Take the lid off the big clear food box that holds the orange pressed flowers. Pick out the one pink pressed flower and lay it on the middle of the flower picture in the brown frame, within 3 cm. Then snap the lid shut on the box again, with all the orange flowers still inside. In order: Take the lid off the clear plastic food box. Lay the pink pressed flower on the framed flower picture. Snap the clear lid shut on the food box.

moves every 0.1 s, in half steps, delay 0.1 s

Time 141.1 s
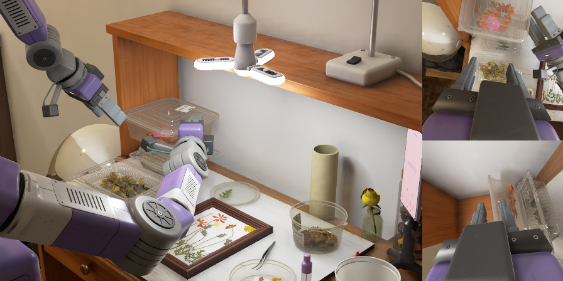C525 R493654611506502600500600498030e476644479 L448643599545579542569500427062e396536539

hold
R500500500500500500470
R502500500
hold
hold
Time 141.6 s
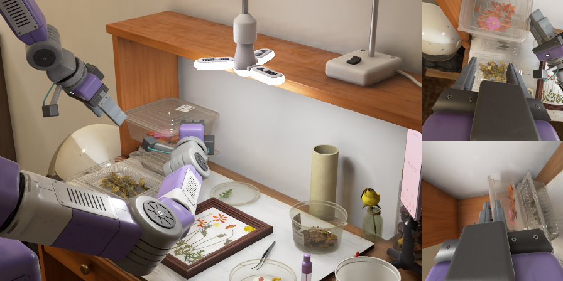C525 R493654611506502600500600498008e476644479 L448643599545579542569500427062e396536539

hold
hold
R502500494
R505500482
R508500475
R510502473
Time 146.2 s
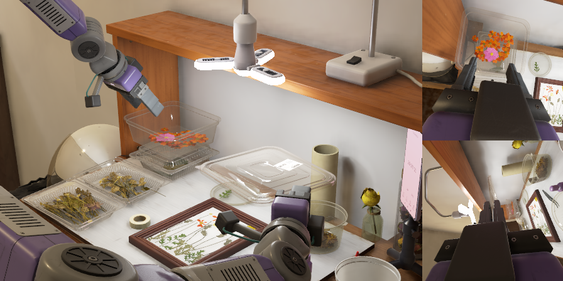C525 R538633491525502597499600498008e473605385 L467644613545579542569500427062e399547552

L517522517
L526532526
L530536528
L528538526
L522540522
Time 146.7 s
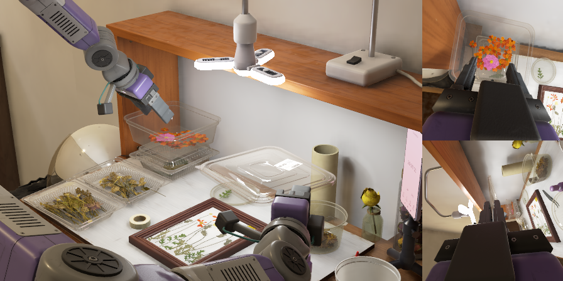C525 R538633491525502597499600498008e473605385 L472651618545579542569500427062e402554557

L517540515
L509540509
L506532504
L502524502
L500520502
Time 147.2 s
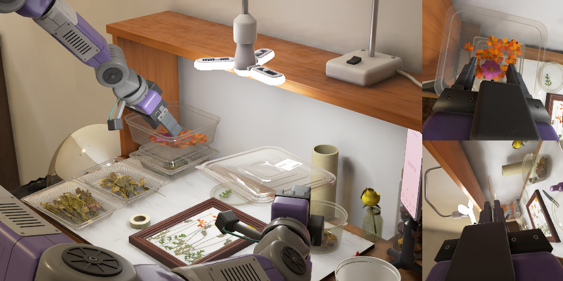C525 R538633491525502597499600498008e473605385 L476661622545579542569500427062e407564561

L500516500
hold
L500502500
hold
hold
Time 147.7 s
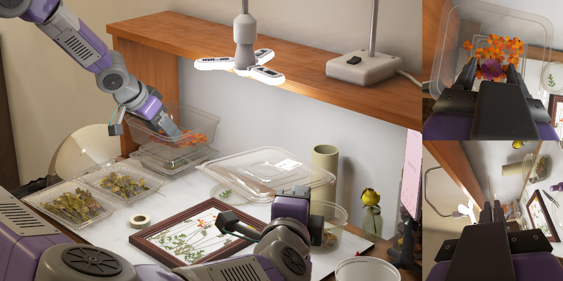C525 R538633491525502597499600498008e473605385 L476664622545579542569500427062e408566561

L502502500500500500497
hold
hold
L500500500500500500497
hold
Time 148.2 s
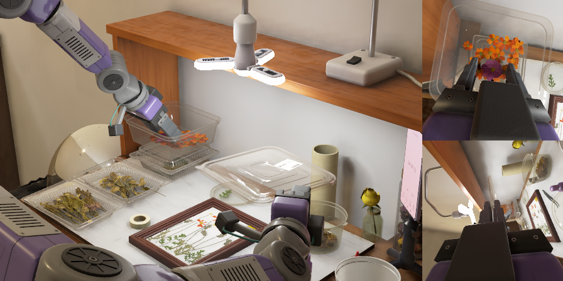C525 R538633491525502597499600498008e473605385 L476664622545579542569500427056e408566561

L500500500500500500497
hold
L500502500500500500497
hold
L500500500500500500497
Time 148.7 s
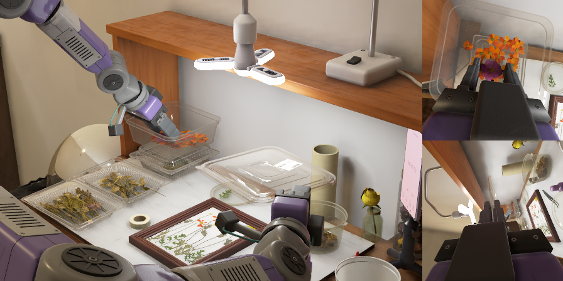C525 R538633491525502597499600498008e473605385 L476664622544579542569500427050e409566560

hold
L500500500500500498497
hold
hold
hold
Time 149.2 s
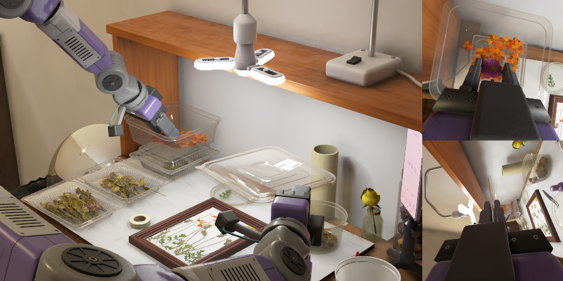C525 R538633491525502597499600498008e473605385 L476663622545578542569500427044e409566560

hold
L500492500
L500476500
L500462500
L498456498
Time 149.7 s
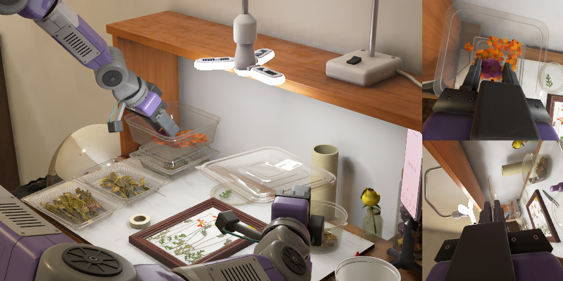C525 R538633491525502597499600498008e473605385 L476660622545578543569500427044e408565560

L495450490
L490448477
L484452471
L482460468
L486474477
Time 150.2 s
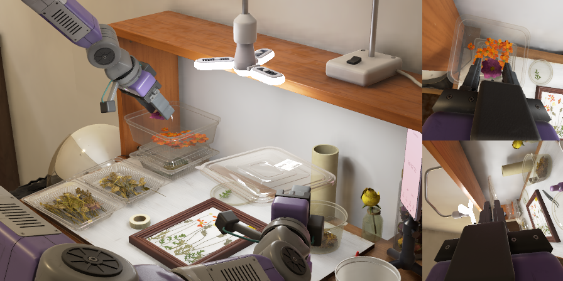C525 R538633491525502597499600498008e473605385 L473647617545578542569500427044e403554556

hold
L498500498
hold
hold
L503498482
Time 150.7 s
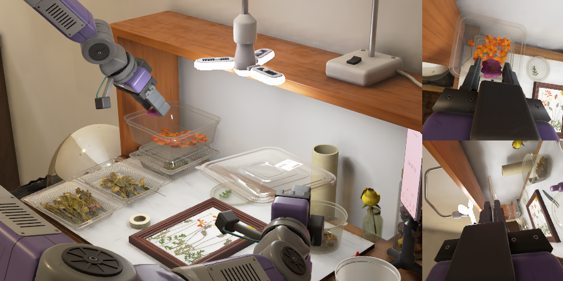C525 R538633491525502597499600498008e473605385 L471645614545579542569500427044e401550553

L509500461
L515502435
L517506415500500502500
L520508405
L522510403500504500500
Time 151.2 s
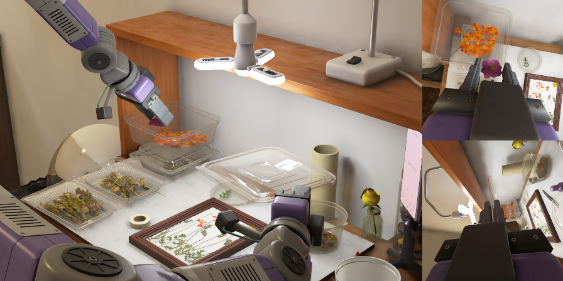C525 R538633491525502597499600498008e473605385 L475646599545579542568500427044e408546541

L524516404500510500500
L529524408500516500500
L535534411500522500500e533516444
L537540411500526502500
L539542413500528500500
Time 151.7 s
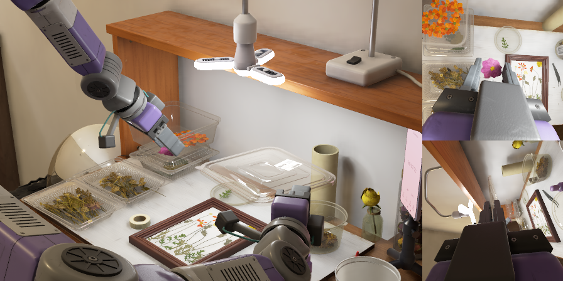C525 R538633491525502597499600498008e473605385 L482652573550579536558500418044e417547522

L539544415500530500500
L539544415500532500500
L539544415498532500500
L534544423498528500500
L529544434500524500500
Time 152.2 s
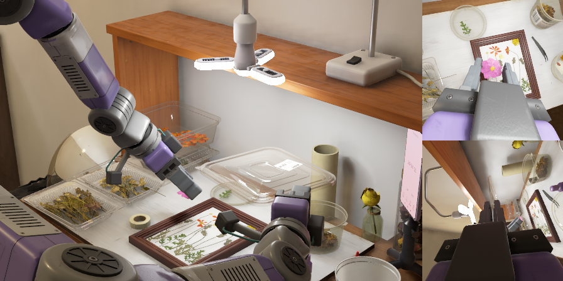C525 R538633491525502597499600498008e473605385 L493664550558579520532500405044e424555513

L522546454500514500500
L512546473500506500500
L505540484
L501532492e516530481
L500524498
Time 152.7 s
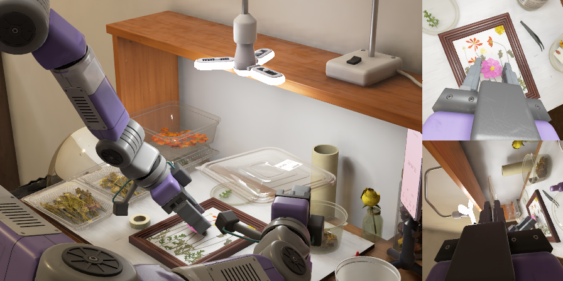C525 R538633491525502597499600498008e473605385 L497676540560579514523500403044e431565508

L502516500500500500518
L500510500
hold
hold
hold
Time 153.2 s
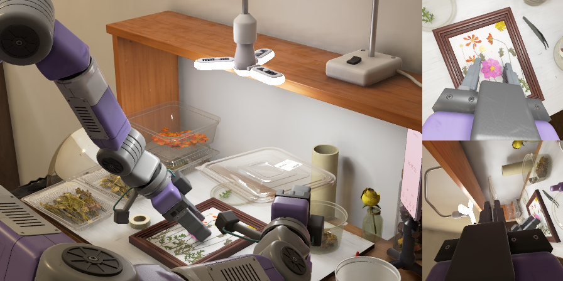C525 R538633491525502597499600498008e473605385 L497679540560579514523500403054e432568507

hold
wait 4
L500478500
L500456502
L495438508
L487430517
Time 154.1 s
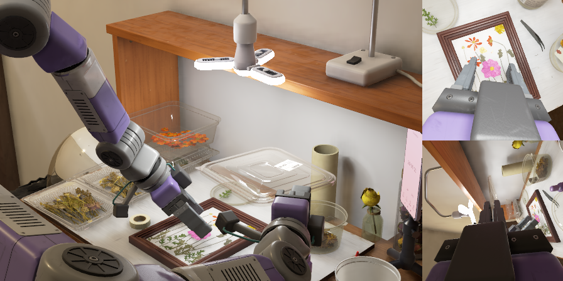C525 R538633491525502597499600498008e473605385 L497674540560579514523500403062e430564508

L469430538
L451434556
L442442570500496500500e448444550
R500500504 L438450575500490500500
R497500518 L435462579500482500500
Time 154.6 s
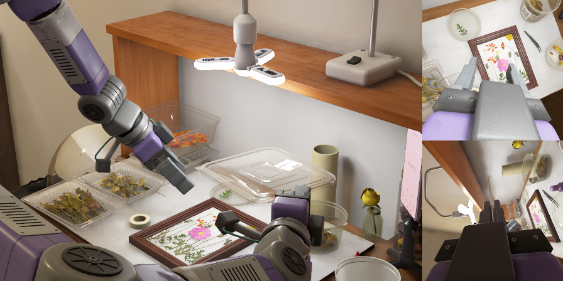C525 R538633491525502597500600498008e473605385 L487656552560579515525500403062e418547519

R491502539 L431472583500476500500
R487504565 L429480587500472500500
R483506585 L431482587500472500500
R478508597500498500500 L431484587500472500500e472486524
R476508598 L429484587500470500500e474488524
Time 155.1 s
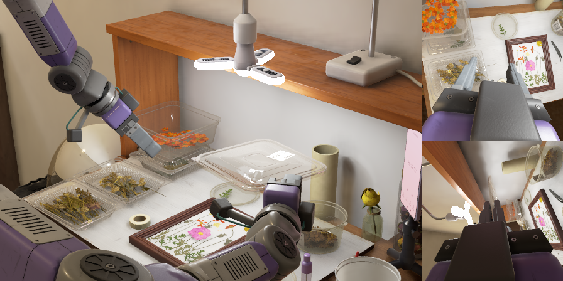C525 R535634504525502597500600498008e477611390 L469648574555579528545500411062e408540528

R478506599500498500500 L427484584500470500500e472488528
R478506599 L431482581500472500500e470490528
R478508599500498500500 L445488566500478500500
R478506597 L462490547500484500500
R478506597 L480494524
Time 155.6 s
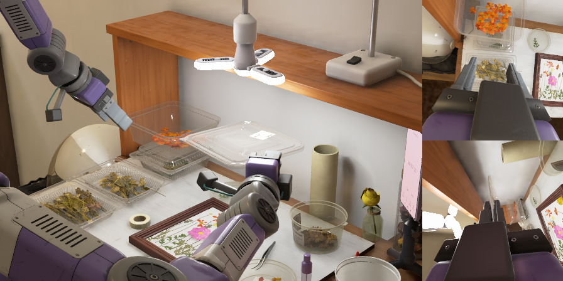C525 R529636532523502597500600498008e485624407 L450644596547579540566499425062e400537535

R478508597500498500500
R476508596
R472508596500498500500 L502500500
R468508594500496500500
R465508589500496500500 L500500500
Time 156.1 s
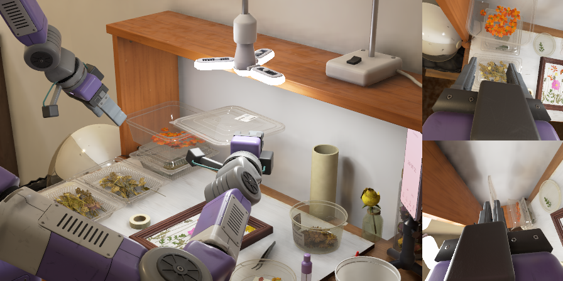C525 R522638558521502598500600498008e489635429 L448643599545579542569499427062e398537537

R461510583500496500500
R460510577500494500500
R458510571500494500500
R456510569500494500500
R452512568500492500500
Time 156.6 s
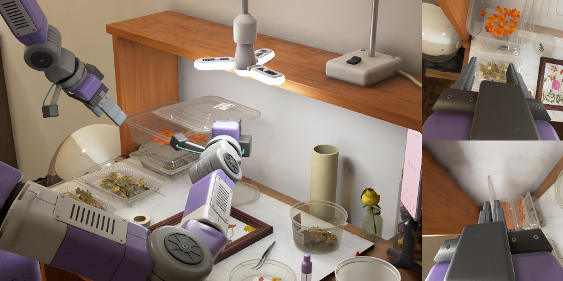C525 R512640581516502599500600498008e488639449 L448643599545579542569500427062e398537537

R450512568500492502500
R448512568500492500500
R451512566500492500500
R460510553500494500500
R471508538500496500500
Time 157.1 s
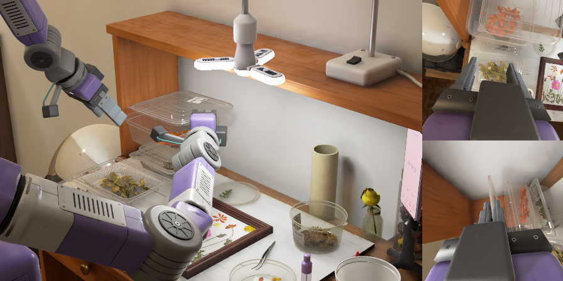C525 R499644600508502600500600498008e484640467 L448643599545579542569500427062e398537537

R484502519
R496500506
hold
hold
R500514502 L515496511504500496460
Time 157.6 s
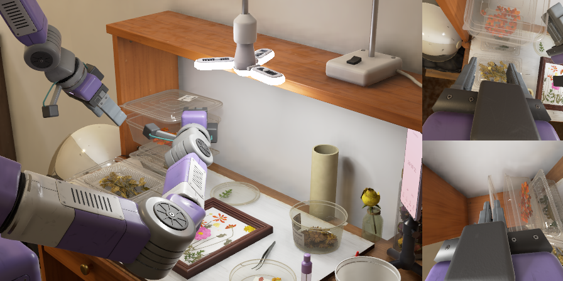C525 R495645605506502600500600498008e482641472 L448643599545579542569500427062e398537537

R500526504 L532494525509500493460
R500530504 L544492532511500491460
R500528502 L547490538511498489500
R498526500 L547490538511500487460
R500522500 L547492538511500489465
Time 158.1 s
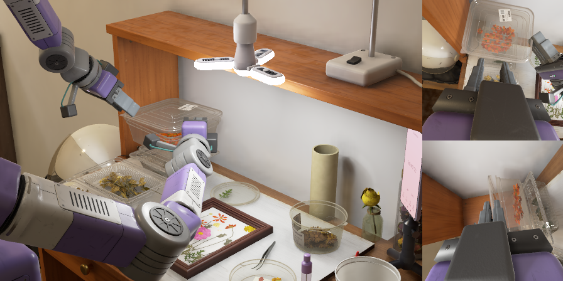C525 R495651606506502600500600498008e479643473 L458641607551571548569500428028e405541536

R500516502 L547494538511500491500
R498510504498500500522 L545500536509500491500e534534505
L539508535e529536510
L535512535502500496500e521534518
L533516533502500498500e514534523
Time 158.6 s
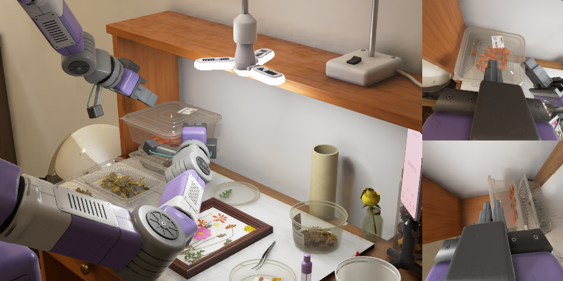C525 R494653606506501600499600499008e478645474 L470642616556564553569500427000e413550538

L532520531e512532525
L530520526e508532527
L526516524
R500500500500500500500 L513510515
R500500500
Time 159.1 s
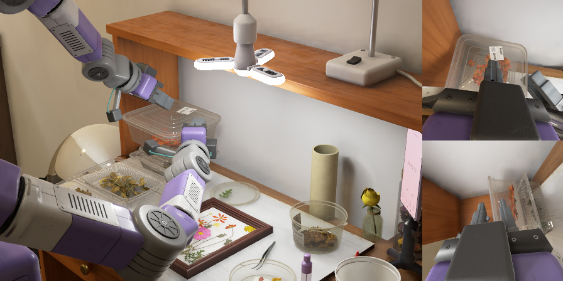C525 R494654606506502600500600498030e478645474 L478646624556563553569500427000e416558545

L500498498
hold
hold
hold
L500508500
L500516500
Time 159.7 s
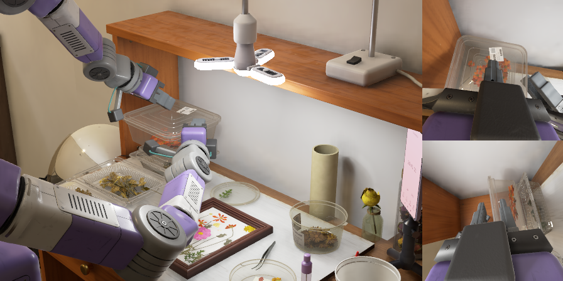C525 R494654606506502600500600498030e478645474 L478646624556563553569500427000e416559545

L500518502
L500516502
L500512500
L500512498
L500514498
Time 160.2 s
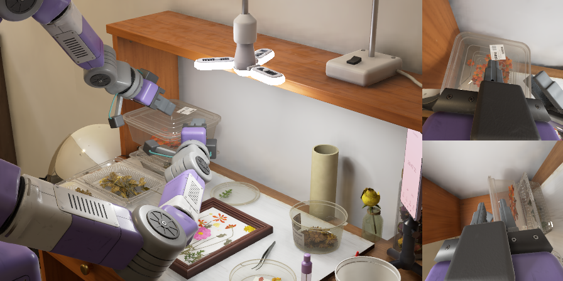C525 R494654606506502600500600498030e478645474 L478650624557563553569500427000e418562546

L498518500
L498522500
L498526498
hold
hold
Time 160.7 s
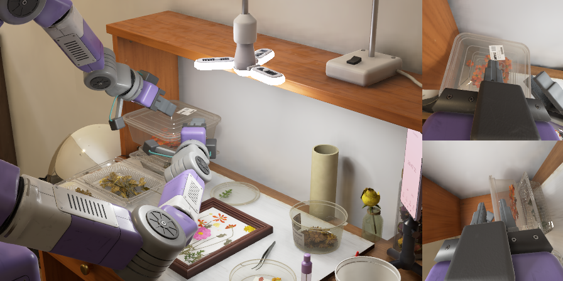C525 R494654606506502600500600498030e478645474 L478650624558561554568500427000e419563545

hold
L494518500
L494510500
R502502500 L496502500
R502502498500500500470 L498494500
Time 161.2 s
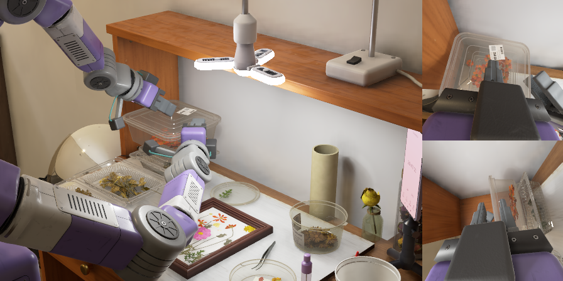C525 R494654606506502600500600498030e478645474 L478650624557562554569500427000e418562545

R502500498 L500482500
L498470498
L487468489
L476472474
L457476458
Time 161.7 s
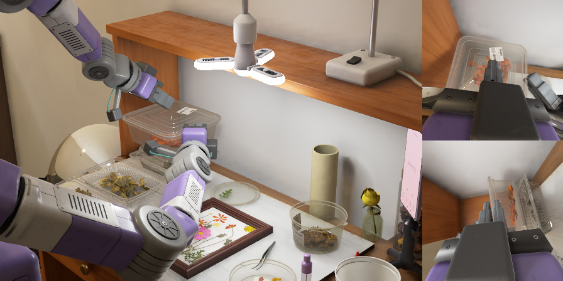C525 R494654606506502600500600498008e478645474 L477645623556563553569500427000e415557545

L444482445498500502540
L434492443494500505540e481454460
L430500442489500511540e472454472
R500496500 L426508442487500515540e455452488
R500490500 L428512446482500519540e444456503
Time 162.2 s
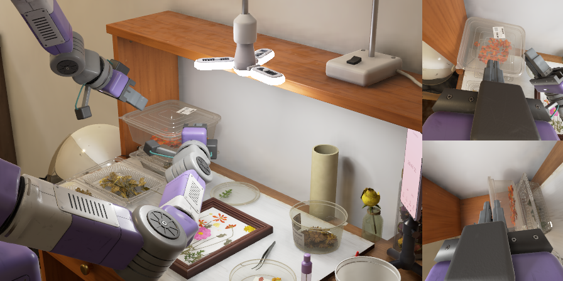C525 R495654606506502600500600498008e478645474 L461641609554568551569500427008e410545535

R500488500 L443512455485500517540e449466508
R500490500 L460506469489500511500e461476509
R500494500 L479504484493500507500
L492502495
hold
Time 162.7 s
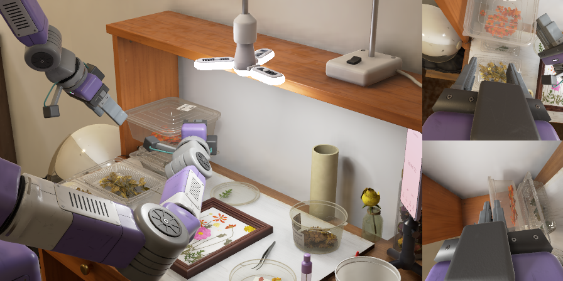C525 R494652606506502600500600498008e479644473 L448643599545579543569500427062e399537536

hold
R500504500
R500510500
R500512500
R500512500500500500524
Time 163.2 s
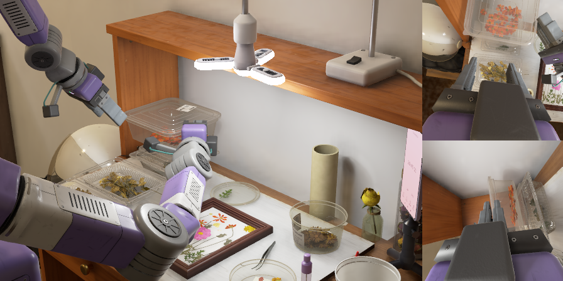C525 R495653606506502600500600498008e479644473 L448643599544579542569500427062e399537536

hold
hold
hold
hold
hold
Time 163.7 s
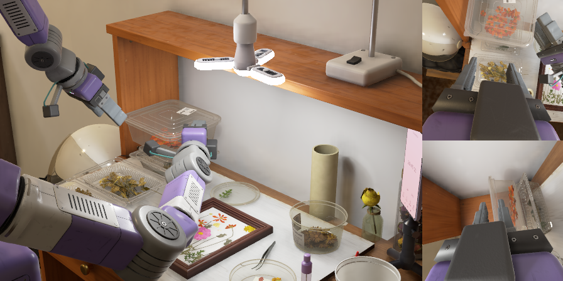C525 R494654606506502600500600498031e478645474 L448643599544579542569500427062e399537536

hold
hold
R500500498
R499500484
R499498468500500500518
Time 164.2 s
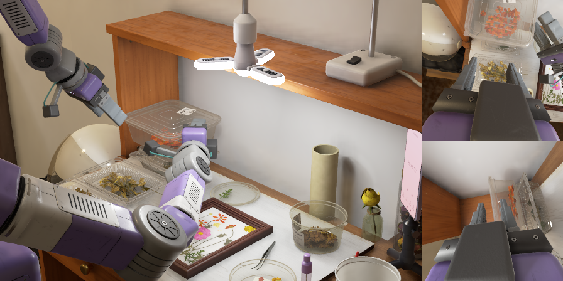C525 R494654606506502600500600498032e478645473 L448643599544579542569500427062e399537536

R498496454 L500500500
R499488444
R499472436
R502456430
R502450426
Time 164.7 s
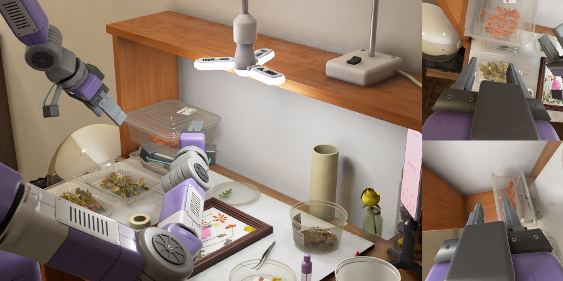C525 R494651592507502600500600498049e481647459 L448643599544579542569500427062e399537536

R502448430e520482429
R502458446
R501470464
R501486482
hold
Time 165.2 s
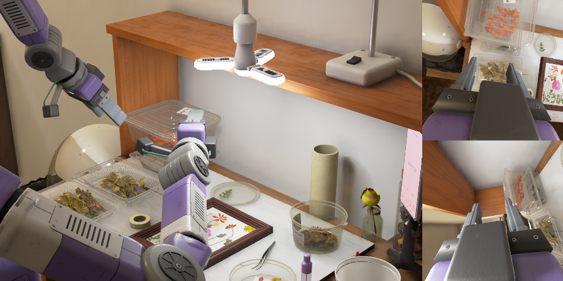C525 R494639576506502600500600498050e486643443 L448643599545579542569500427062e399537536

R500500500
hold
hold
hold
hold
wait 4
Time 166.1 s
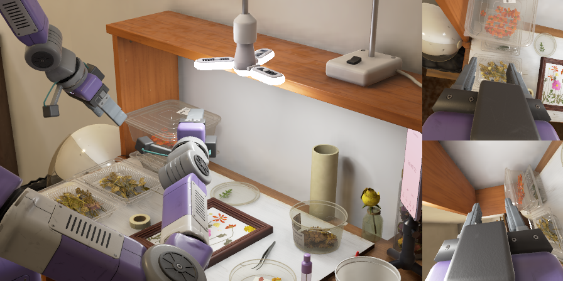C525 R495639575506502600500600498050e486643442 L448643599544579542569500427062e399537536

hold
hold
hold
hold
hold
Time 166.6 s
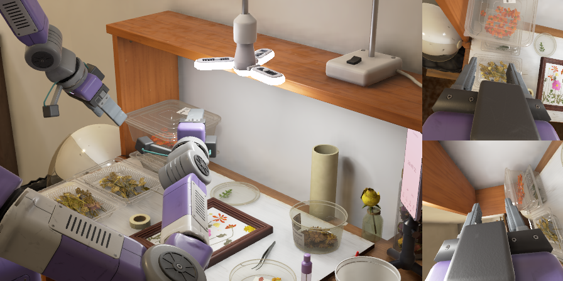C525 R495639575506502600500600498050e486643442 L448643599544579542569500427062e399537536

done
